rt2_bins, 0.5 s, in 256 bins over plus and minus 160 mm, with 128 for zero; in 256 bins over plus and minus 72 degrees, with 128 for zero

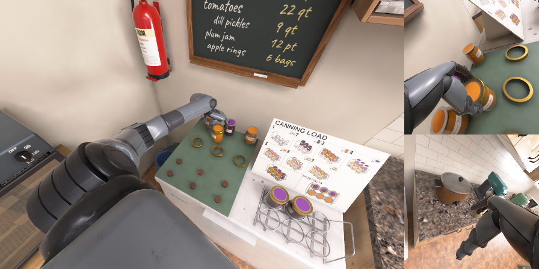R 428 -501 442, 2 -1 -100, 82 -57 2, 96, tips 17 -13 122, 29 106 123, 6 107 125, -18 107 121. L 632 373 106, 0 1 -100, -79 61 0, 65, tips 17 -7 123, 27 -88 125, 6 -88 124, -14 -43 56. Base. Camera 109 49 740, 51 43 -75, 65 -76 0

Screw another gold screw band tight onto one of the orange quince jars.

0 128 128 128 128 128 128 0 128 128 128 128 128 128 128 128 128 128 128 128 128 128 137 128 128 128 78 126 157 133 129 113 129 129 113 130 128 128 128 128 128 128
